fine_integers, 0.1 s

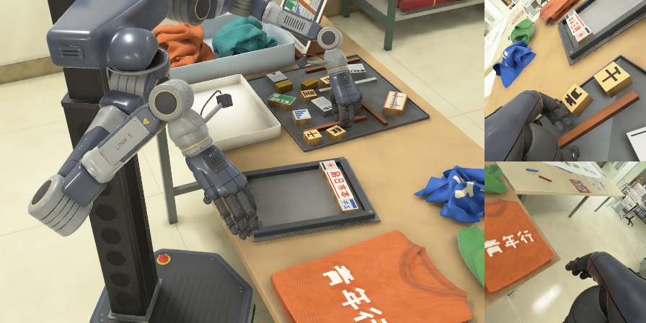R 302 -439 266, 0 0 -100, 82 -57 0, 96, tips 15 -12 123, 21 106 124, 4 106 125, -13 107 122, -28 104 102. L 492 267 20, 0 0 -100, -49 87 0, 27, tips 15 -26 124, 24 -68 125, 6 -67 125, -10 -40 66, -22 -39 60. Base. Camera 497 -1331 1063, -15 79 -60, 99 16 -4
30246,-43933,26616,-27828,-14517,-18,9600,1496,-1205,12306,2110,10567,12423,395,10635,12532,-1254,10671,12162,-2815,10438,10222,49246,26739,1952,7983,-30380,-11,2663,1523,-2596,12432,2373,-6802,12507,589,-6717,12513,-993,-4020,6601,-2167,-3908,5950,0,0,0

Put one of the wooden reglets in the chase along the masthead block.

30251,-43922,26623,-27828,-14516,-25,9600,1492,-1200,12307,2112,10562,12425,393,10631,12533,-1256,10666,12164,-2816,10434,10224,49215,26804,1812,7994,-30381,-2,2226,1523,-3041,12382,2375,-6671,12507,589,-6417,12464,-994,-4022,6548,-2108,-3907,5834,-2,-7,0
